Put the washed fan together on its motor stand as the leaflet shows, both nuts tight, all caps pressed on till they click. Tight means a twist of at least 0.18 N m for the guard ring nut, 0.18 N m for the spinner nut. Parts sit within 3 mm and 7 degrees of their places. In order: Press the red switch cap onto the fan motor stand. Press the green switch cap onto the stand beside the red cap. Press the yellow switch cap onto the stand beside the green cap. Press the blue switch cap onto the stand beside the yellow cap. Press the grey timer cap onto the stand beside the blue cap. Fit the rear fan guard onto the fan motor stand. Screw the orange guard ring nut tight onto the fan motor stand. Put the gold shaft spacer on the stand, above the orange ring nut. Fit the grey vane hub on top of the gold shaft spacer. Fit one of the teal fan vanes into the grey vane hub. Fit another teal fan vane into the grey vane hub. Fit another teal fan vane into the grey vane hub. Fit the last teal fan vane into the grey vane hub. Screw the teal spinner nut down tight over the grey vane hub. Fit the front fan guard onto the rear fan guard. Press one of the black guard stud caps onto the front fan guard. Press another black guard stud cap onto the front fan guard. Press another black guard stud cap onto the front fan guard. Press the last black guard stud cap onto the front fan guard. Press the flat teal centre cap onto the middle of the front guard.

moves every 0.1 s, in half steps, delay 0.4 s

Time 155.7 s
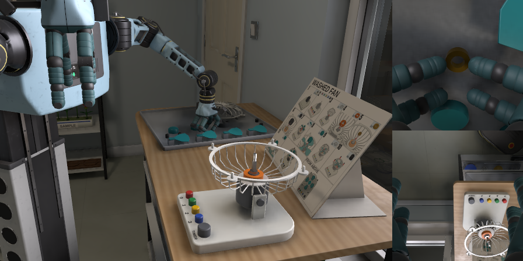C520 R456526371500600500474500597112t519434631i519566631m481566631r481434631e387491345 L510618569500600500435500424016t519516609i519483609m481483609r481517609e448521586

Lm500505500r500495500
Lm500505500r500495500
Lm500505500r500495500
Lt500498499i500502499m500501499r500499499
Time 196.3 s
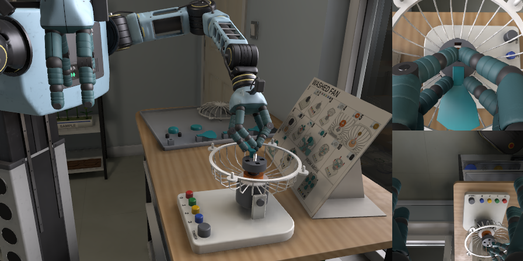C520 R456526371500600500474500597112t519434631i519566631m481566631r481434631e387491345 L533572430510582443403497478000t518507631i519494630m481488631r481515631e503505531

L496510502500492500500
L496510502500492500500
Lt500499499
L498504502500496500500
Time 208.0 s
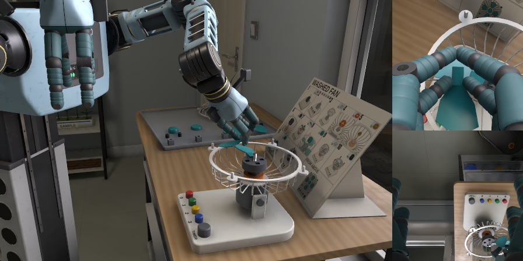C520 R456526371500600500474500597112t519434631i519566631m481566631r481434631e387491345 L528567434551579534555500417000t518505631i519492631m481487631r481513631e496499489

hold
hold
L500500502
hold
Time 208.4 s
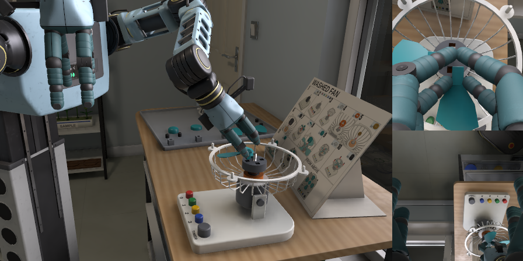C520 R456526371500600500474500597112t519434631i519566631m481566631r481434631e387491345 L528569421559579516528499404000t518505630i519492630m481487631r481513631e494500485

L500500504i500504499
L501500510500500502500
L502502518499502506500
L502502522499502508500
L502502524499502510500
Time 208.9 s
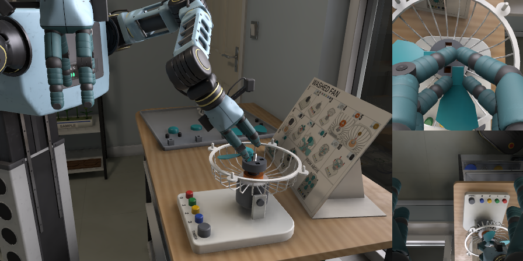C520 R456526371500600500474500597112t519434631i519566631m481566631r481434631e387491345 L529569421559579515526498403000t518505630i519492630m481487631r481513631e494500485

L502504520
L501506514
L499510508
L500510504
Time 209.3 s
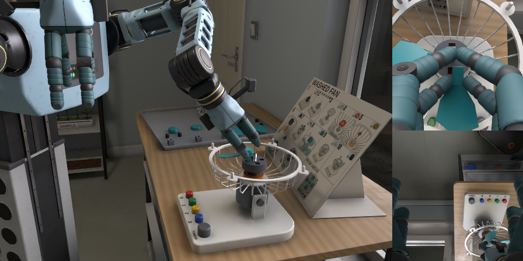C520 R456526371500600500474499597112t519434631i519566631m481566631r481434631e387491345 L529570423557581514525499403000t518505630i519492631m481487631r481513631e495500487

L498508502
hold
hold
L500500504
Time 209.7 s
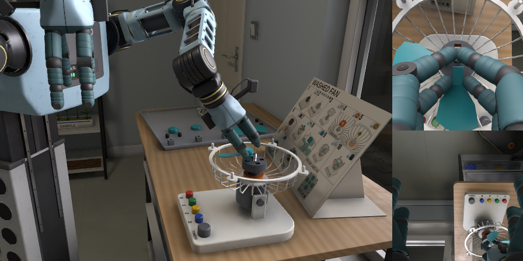C520 R456526371500600500474500597112t519434631i519566631m481566631r481434631e387491345 L529571424555582514525499403000t518505630i519492631m481487631r481513631e497500489

hold
hold
hold
hold
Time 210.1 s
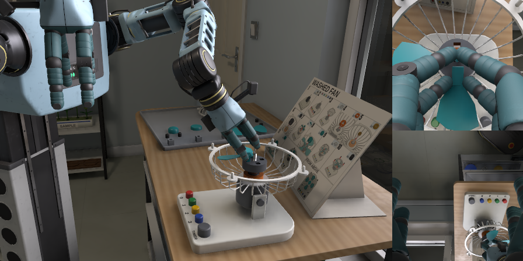C520 R456526371500600500474500597112t519434631i519566631m481566631r481434631e387491345 L529572424555582514525499403000t518505630i519492631m481487631r481513631e497500489

hold
L498498504
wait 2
L500498504
hold
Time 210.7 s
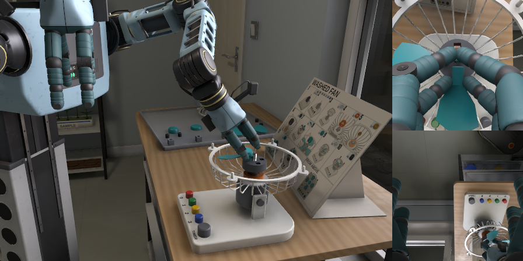C520 R456526371500600500474500597112t519434631i519566631m481566631r481434631e387491345 L529572424555582514525499403000t518505630i519492631m481487631r481513631e497500489

hold
hold
hold
L500502502
